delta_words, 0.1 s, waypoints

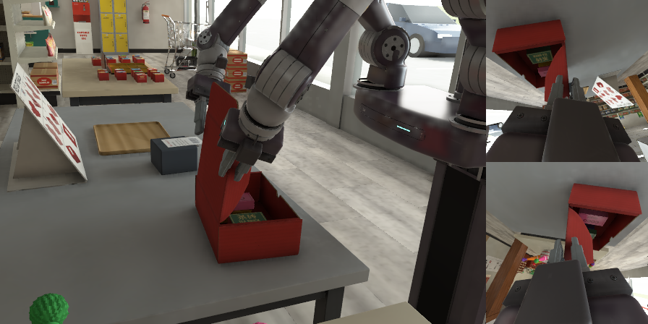R -75 280 966, -3 81 -59, 86 32 39, 19. L -9 280 724, -31 81 50, -95 -31 -8, 18. Base. Camera 472, 1 34 94, 100 -4 0

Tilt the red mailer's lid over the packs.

R right 3 up 2 near 2 tipaway 0 close 2 L right 1 up 2 away 4 tipaway 0 close 2 B500501500
